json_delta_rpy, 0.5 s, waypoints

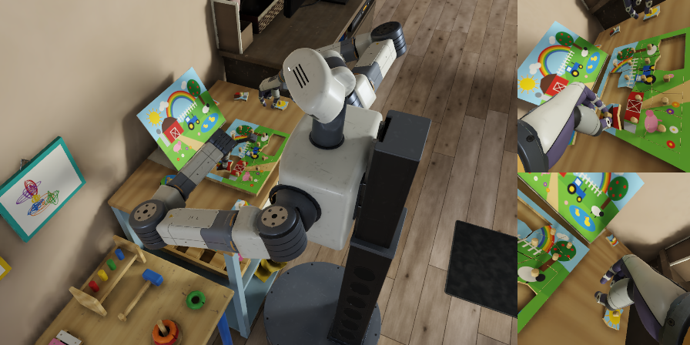R 427 -493 72, 4 1 -100, 100 8 4, 8, tips 15 30 124, 15 64 126, 7 43 73, -10 40 66, -21 39 59. L 441 -140 79, 2 -2 -100, -67 74 -3, 1, tips 15 -35 124, 16 -57 125, 7 -45 63, -10 -42 57, -21 -41 52. Base. Camera -130 685 1108, 31 -59 -74, -91 -42 -5

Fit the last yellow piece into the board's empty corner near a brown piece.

{"right": {"position": {"x": -7.1, "y": -92.3, "z": -14.4}, "rotation": {"roll": -0.2, "pitch": 0.4, "yaw": -3.9}, "thumb": {"thumb_x": 0.0, "thumb_y": 0.1, "thumb_z": 0.0}, "index": {"index_x": -0.2, "index_y": -0.3, "index_z": -0.1}, "middle": {"middle_x": 0.0, "middle_y": 1.1, "middle_z": 1.4}, "ring": {"ring_x": -0.1, "ring_y": 0.1, "ring_z": -0.2}, "little": {"little_x": 0.4, "little_y": 0.1, "little_z": -0.1}}, "left": {"position": {"x": 10.9, "y": -63.7, "z": -28.5}, "rotation": {"roll": -0.9, "pitch": -0.4, "yaw": -22.1}, "grip": 0.00, "thumb": {"thumb_x": 1.0, "thumb_y": -10.3, "thumb_z": -3.3}, "index": {"index_x": 1.6, "index_y": 10.6, "index_z": -3.8}, "middle": {"middle_x": 0.0, "middle_y": 0.0, "middle_z": -0.3}, "ring": {"ring_x": -0.3, "ring_y": -0.2, "ring_z": -0.2}, "little": {"little_x": 0.4, "little_y": 0.0, "little_z": -0.1}}, "base": {"forward": 0.0, "left": 0.1, "turn_left": 0.0}}
